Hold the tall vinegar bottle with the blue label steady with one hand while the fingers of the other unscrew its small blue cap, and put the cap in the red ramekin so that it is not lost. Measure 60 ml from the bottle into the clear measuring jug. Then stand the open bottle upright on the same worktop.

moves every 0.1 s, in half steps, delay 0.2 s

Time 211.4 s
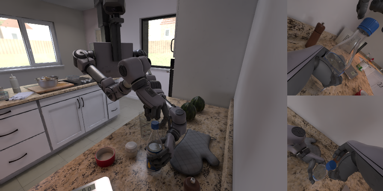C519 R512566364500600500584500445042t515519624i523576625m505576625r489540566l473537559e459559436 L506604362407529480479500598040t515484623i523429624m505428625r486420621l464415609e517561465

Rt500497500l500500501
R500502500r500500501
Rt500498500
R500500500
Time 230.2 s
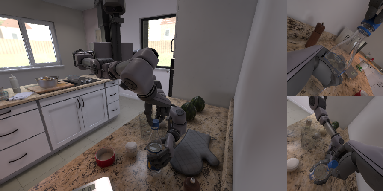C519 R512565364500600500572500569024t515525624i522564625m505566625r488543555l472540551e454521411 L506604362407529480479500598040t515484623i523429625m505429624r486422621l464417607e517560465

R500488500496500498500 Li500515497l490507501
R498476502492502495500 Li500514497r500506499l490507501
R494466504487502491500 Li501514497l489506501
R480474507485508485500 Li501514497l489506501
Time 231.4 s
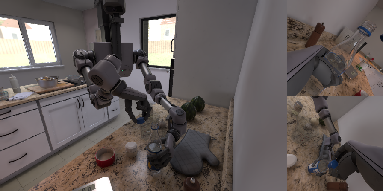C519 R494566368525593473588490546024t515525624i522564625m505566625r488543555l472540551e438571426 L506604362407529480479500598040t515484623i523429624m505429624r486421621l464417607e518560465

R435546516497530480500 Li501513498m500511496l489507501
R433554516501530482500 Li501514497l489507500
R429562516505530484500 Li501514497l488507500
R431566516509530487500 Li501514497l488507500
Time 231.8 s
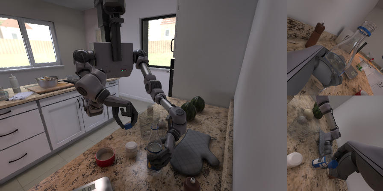C519 R480576371531588464594478527024t515525624i522564625m505566625r488543555l472540551e419588437 L506604362407529480479500598040t515484623i523429625m505429624r486421621l464417607e518560465

R433568514513530489500 Li501514498l489508501
R433574514517530491500 Li501513498l489508501
R433574514519530491500 Li501514497l489508501
R443574512518526493500 Li501514497l489507501
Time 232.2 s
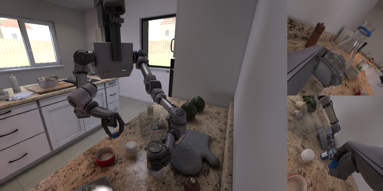C519 R466591375531588465595468503024t515525624i522564625m505566625r488543555l472540551e396596449 L506604362407529480479500598040t515484623i523429625m505429624r486421621l464417607e518560465

R454574509516520497500 Li501514497l489507501
R470570504516514501500 Li501513497l489507501
R484564501514508505500 Li501513497l489507501
R494554500512504507500 Li501513498l489507501
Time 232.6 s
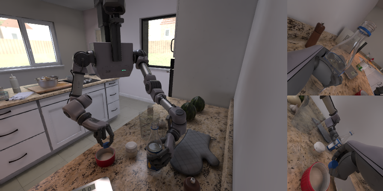C519 R456606377529592472593466484024t515525624i522564625m505566625r488543555l472540551e381597458 L506604362407529480479500598040t515484623i523429624m505429624r486421621l464417607e517560465

R498544500508500505500 Li501513498l489507501
R500532500506500504500 Li501513498l489507500
R500520500504500504500 Li501514497l489507500
R500508500 Li501514497l489507500
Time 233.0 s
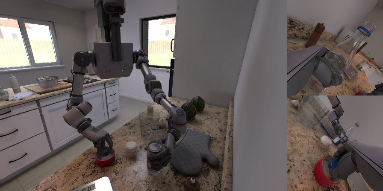C519 R455616377525594478594471481024t515525624i522564625m505566625r488543555l472540551e383598459 L506604362407529480479500598040t515484623i523429625m505429624r486421621l464417608e517560465

Li501514497l489508501
Li501514498l489508501
R500500500 Li501513498l489508501
Rt502518495i499492498m500491497l500501499 Li501514497l489507501
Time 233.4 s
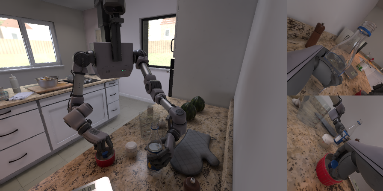C519 R454617377524595479594472481024t515525624i522564625m505566625r488543555l472540551e383598459 L506604362407529480479500598040t515484623i523429624m505429624r486421621l464417607e517560465

Rt501509498i500496499m500496499 Li501514497l489507501
Rt500499500i500500499m500499500l500499500 Li501514497l489507501
Ri500501500m500500499l500499501 Li501513498l489507501
Rm500501500 Li501513498l489507501
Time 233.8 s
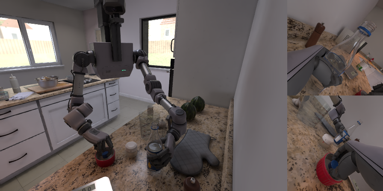C519 R455617377524595479594472481026t515524624i522564625m505566626r488543555l472540551e383598459 L506604362407529480479500598040t515484623i523429624m505429624r486421621l464417608e517560465

Rt500500499i500501500m500501500 Li501514497l489507501
Rt500499500i500501500m500502500 Lt499473495i501514497l489507500
Rt500495500i501505500m500505500r500500501l500500501 Li501514497l489507500
Ri501506500r500499505l500499504 Li501514498r500507498l489507501
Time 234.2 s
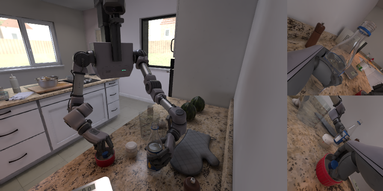C519 R455617377524595479594472481029t515523624i522566625m505568625r488543555l472539551e383598459 L506604362407529480479500598040t515484623i523429624m505429624r486421621l464417608e517560465

Rl500498505 Li501513498l490508501
Ri500503500r500499505l500499505 Lt500473495i501514497l490508501
R500496500r500499505l500499504 Li501515497l490507501
R500488500t501500501r500499505 Li501514497l490507501
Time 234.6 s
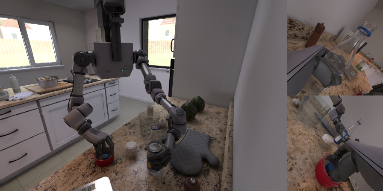C519 R455617377524595479594472481038t514519624i523572625m505572626r488542561l473538557e384598459 L506604362407529480479500598040t515484623i523429625m505429624r486422620l464417608e517560465

R498472500 Li501514497l490507501
R496456498500500498500t500502500 Li501514497l490507500
R488448493498506492500 Li501513498l490507500
R473444486493512484500 Li501513498l490507501
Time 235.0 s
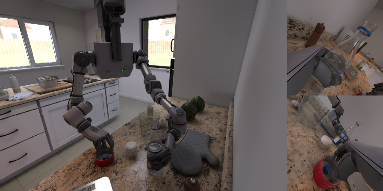C519 R454612377524595479594472481038t515519625i523573625m505573626r489541566l473537559e382597457 L506604362407529480479500598040t515484623i523430624m505429624r486422620l464417608e517560465

R463454482491516481500 Li501513497r500506499l490508501
R461466482491516479500 Li501514497l490507501
R467478484491516481500 Li501514497l490507501
R473486488491512485500 Li501513498l490507501
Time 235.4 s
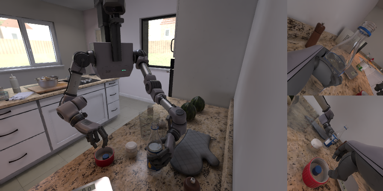C519 R448601373533590471587459473037t515520624i523573625m505573626r489541566l473537559e366592456 L506604362407529480479500598040t515484623i523430624m505429624r486422621l464417608e517560465

R481490491493508488500 Li501513498l490507501
R488494493498506492500 Li501514497l490507500
R494496496498504496500 Li501514497l490507500
Li501514497l490507501
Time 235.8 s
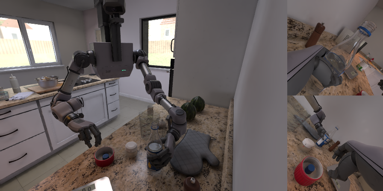C519 R444599371539585464581450469037t515520624i523573625m505573626r489541566l473537559e357588457 L506604362407529480479500598040t515484623i523429625m505429624r486421621l464417608e517560465

Li501514498l490508501
Li501514498l490507501
Li501514497l490507501
L500498500i501515497l490507501
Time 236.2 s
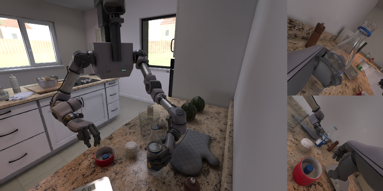C519 R444599371539584463580449469037t515520624i523573625m505573626r489541566l473537559e357588457 L506604362407529480479500598040t515484623i523429625m505429624r486421621l464417608e517560465

L500492500i501514497l490507501
L498480500i501514497l490507501
L500464498t501473495i501514497l490508501
L504448498498500498500i501514497l490508500
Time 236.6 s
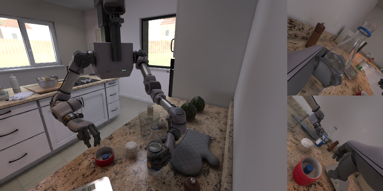C519 R444599371539584463580449469037t515520624i523573625m505573626r489541566l473537559e357588457 L506603362407529480479500598040t514484623i523430624m505429624r486421621l464417608e516563466

L506434500498500494500i501513497l490507500
R502500502500500498500 L508422501496500492500i501513497l490507501
R504500504500498498500 L514412505493500488500t502473495i501513498l490508501
R511502511500496496500 L525406510493502482500i501513498l490508501
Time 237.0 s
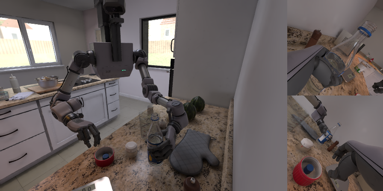C519 R444599371540584463580449469037t515520624i523573625m505573626r489541566l473537559e357588457 L507590363408532479479502598040t514484623i523430624m505429624r486421621l464417607e511569470

R517502519500494496500 L535406516491502479500i501513497l490508501
R524504527498494494500 L543408521488502475500i501514497l490507501
R530504534498492492500 L550416525486502473500i501514497l490507501
R537504542497488488500 L554420531486502469500i501513498l490507500
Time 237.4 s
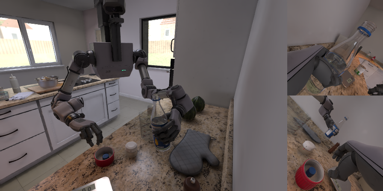C519 R447599375543583464580446473037t515520624i523573625m505573626r489541566l473537559e359590460 L514572366413544477480511597040t515484623i523430624m505429624r486421621l464417608e512570470

R541506548497486488500 L555428539486500467500i501513498l490507500
R543506549497486486500 L549446549484502467500i501513497l490507501
R543506551497484486500 L546470559484502467500i501514497l490507501
R543506549497484486500 L540496568486502467500i501514497l490507501
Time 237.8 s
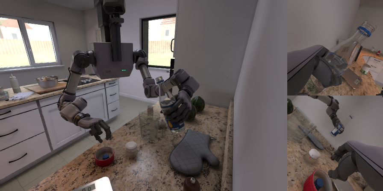C519 R456600385554578467577439481037t515520624i523573625m505573626r489541566l473537559e365594468 L525558374425560472485526595040t515484623i523429624m505429624r486422621l464417607e517570472

R543506549497484486500 L535518576486502467500i501513498l490507501
R543508551497482484500 L529536582486502469500i501513498l490507501
R541508550497482484500 L523548581488502473500i501513497l490507500
R541508546497482484500 L520558571488502471500i501514497l490507500
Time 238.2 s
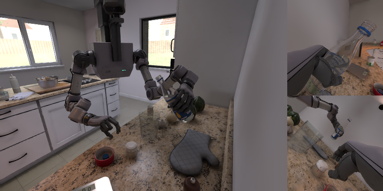C519 R466601396565571472572431492037t515520624i523573625m505573626r489541566l473537559e372597475 L534561390441573465493539592040t515484623i523429625m505429624r486422621l464417608e520579484

R539508544497482484500 L520566563488502469500t501472495i501514497l490507500
R534508538497484484500 L517568549486502467500i501513498l490507501
R528506530497486486500 L514568533486500469500i501513498l490507501
R522506525497488490500 L511560517488500473500i501514497l490507501
